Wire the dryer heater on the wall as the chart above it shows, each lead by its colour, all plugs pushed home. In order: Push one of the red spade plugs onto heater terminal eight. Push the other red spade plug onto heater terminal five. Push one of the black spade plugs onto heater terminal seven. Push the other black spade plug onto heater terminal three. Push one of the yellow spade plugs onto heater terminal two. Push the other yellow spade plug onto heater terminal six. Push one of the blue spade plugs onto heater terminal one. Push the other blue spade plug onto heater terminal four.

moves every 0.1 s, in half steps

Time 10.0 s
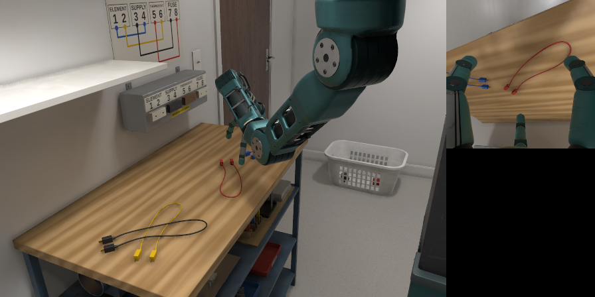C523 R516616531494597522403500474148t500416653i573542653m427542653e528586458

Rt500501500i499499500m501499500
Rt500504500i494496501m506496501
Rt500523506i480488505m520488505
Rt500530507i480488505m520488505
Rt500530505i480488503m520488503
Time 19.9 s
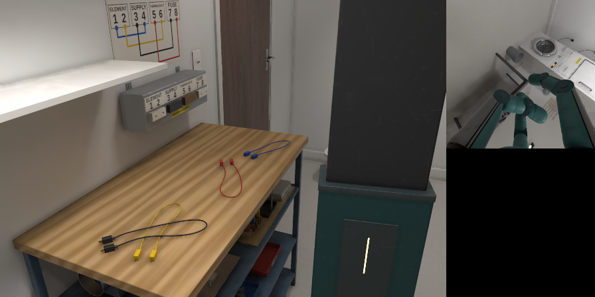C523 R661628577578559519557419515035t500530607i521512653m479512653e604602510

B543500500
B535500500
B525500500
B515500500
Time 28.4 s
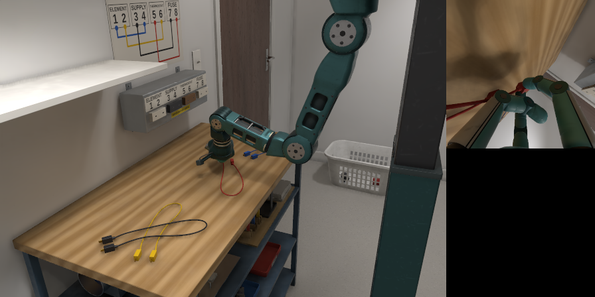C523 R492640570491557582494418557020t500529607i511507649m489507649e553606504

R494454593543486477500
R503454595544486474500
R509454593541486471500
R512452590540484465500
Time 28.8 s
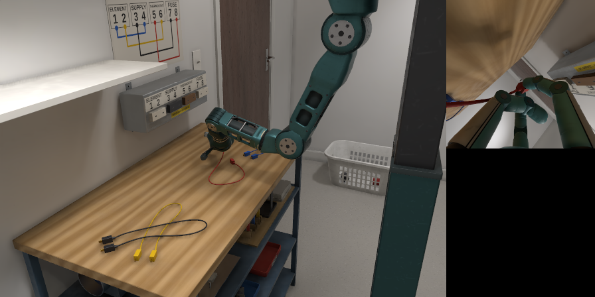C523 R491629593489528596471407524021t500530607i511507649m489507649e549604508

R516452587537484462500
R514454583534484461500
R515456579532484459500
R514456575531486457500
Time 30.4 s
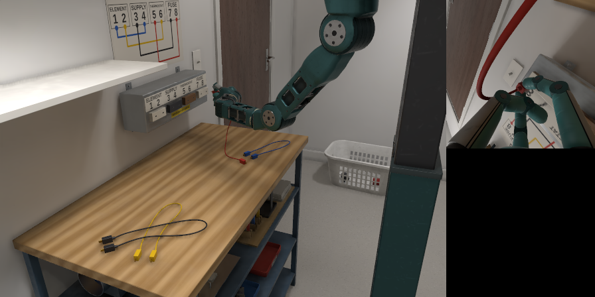C523 R491598642461500592408500461020t500529607i511507649m489507649e541590533

R489500505
hold
hold
hold
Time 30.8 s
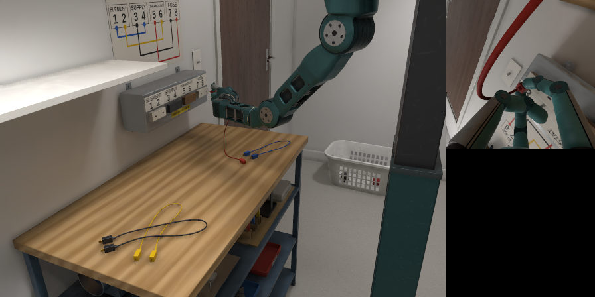C523 R489598643461500592408500461021t500530607i511507649m489507649e539589534

hold
hold
hold
hold
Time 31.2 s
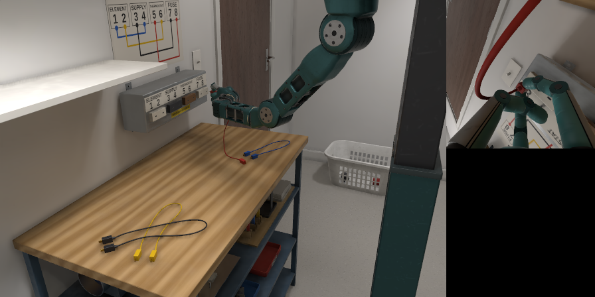C523 R489599643461500592408500461021t500530607i511507649m489507649e539589534

hold
hold
hold
hold
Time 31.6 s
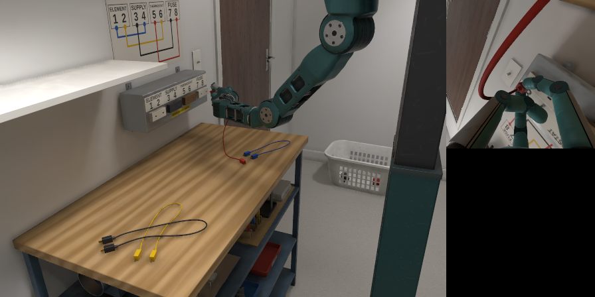C523 R489598643461500592408500461020t500529607i511507649m489507649e539589534

hold
hold
R497500505500494500500
R494502508500492500500
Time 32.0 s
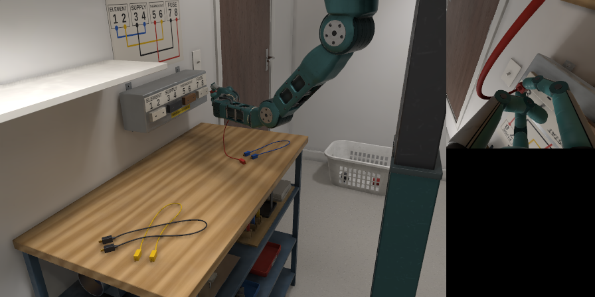C523 R489598643459500591409500459021t500530607i511507649m489507649e540589534

R494502508500494500500
R492500507
R491500505
R490500503
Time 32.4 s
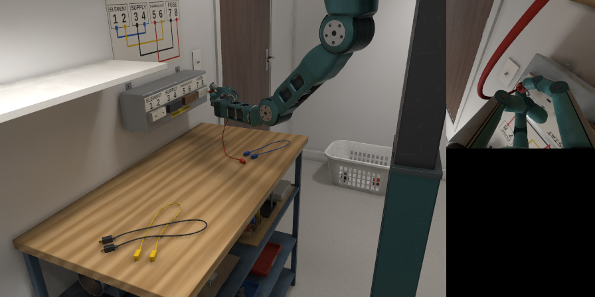C523 R487599645457500590410500457020t500529607i511507649m489507649e539588536

R489500503
R489498505
R489500505
R487500506
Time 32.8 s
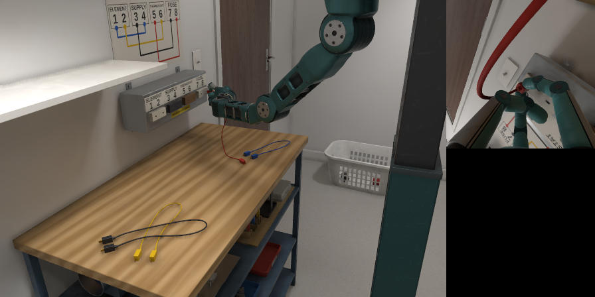C523 R486599645457500590410500457020t500530607i511506649m489506649e537585537

R487500504
hold
hold
hold
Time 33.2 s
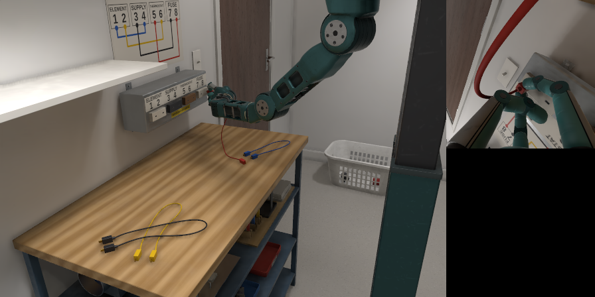C523 R485599645457500590410500457020t500530607i511506649m489506649e536584538

hold
hold
hold
hold
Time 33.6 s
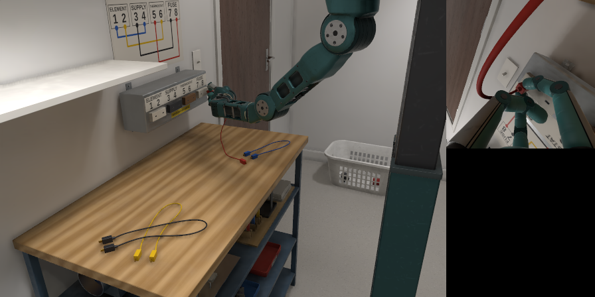C523 R485599645457500590410500457020t500529607i511506649m489506649e536584538

hold
R489500505
R486502508501498502500
R482502510501496502500
R478502511
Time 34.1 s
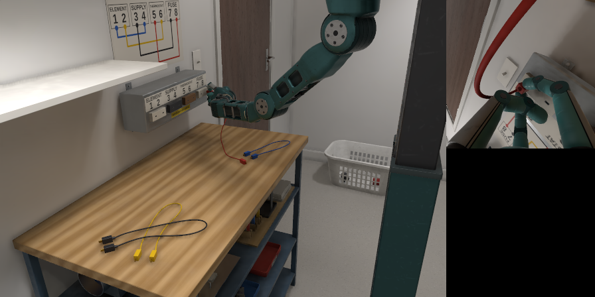C523 R485599646457499590410499457020t500530607i511506648m489506648e536583539

R476502511500498500500
R478500511
R487500506
R493500504t500500498
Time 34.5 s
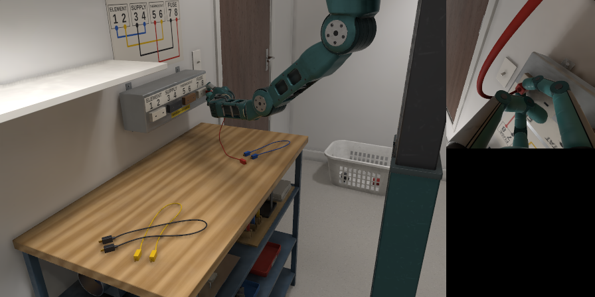C523 R484599646457499590410499457020t500529607i511506648m488507648e534581540

R496500501
hold
R496500501
R497500503
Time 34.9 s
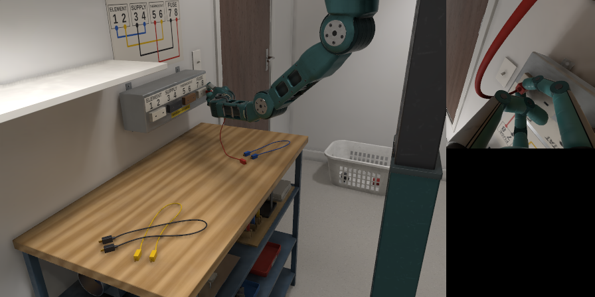C523 R484599646456499590410499456020t500530605i511506648m489507648e535583539

hold
hold
Rt500500502i498499497m503498497
Ri508505499m492505499
hold
